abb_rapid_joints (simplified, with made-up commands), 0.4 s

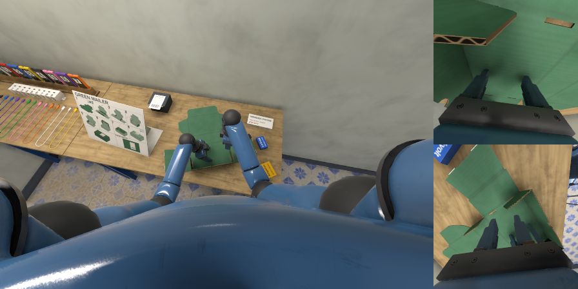R joints -17 8 100 0 -110 -54, 456 -100 126, -3 -2 -100, -94 33 2, 36. L joints -17 5 82 23 -77 -71, 451 14 19, 4 -42 -91, 100 9 0, 71. Torso joints 774. Base. Camera 89 -4 879, 44 -4 -90, -8 -100 0
T_ROB_R: MoveAbsJ [-17.2,8.4,99.7,-0.5,-110.2,-53.6], v10, fine, tool0;
T_ROB_R: g_MoveTo 36.2;
T_ROB_L: MoveAbsJ [-16.7,4.6,81.6,23.5,-77.5,-71.4], v10, fine, tool0;
T_ROB_L: g_MoveTo 71.4;
Set_torso [774.4];
Set_base [0.0,0.0,0.0];

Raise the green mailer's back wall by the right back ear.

T_ROB_R: MoveAbsJ [-14.3,21.5,80.9,-0.4,-106.9,-21.1], v200, fine, tool0;
T_ROB_L: MoveAbsJ [-16.8,4.8,79.8,23.6,-75.9,-71.7], v20, fine, tool0;
T_ROB_L: g_MoveTo 72.0;
Set_base [-0.1,0.2,0.0];
